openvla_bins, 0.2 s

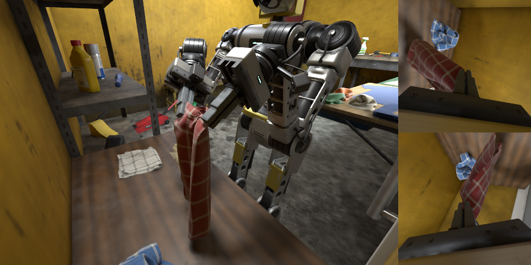R -36 -46 433, -12 88 -46, 80 35 48, 3. L 21 -24 338, -67 73 -12, -50 -57 -65, 4. Base. Camera 1269, -2 -89 -46

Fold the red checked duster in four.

127 131 129 124 128 105 2 126 125 128 127 127 129 11 128 128 128
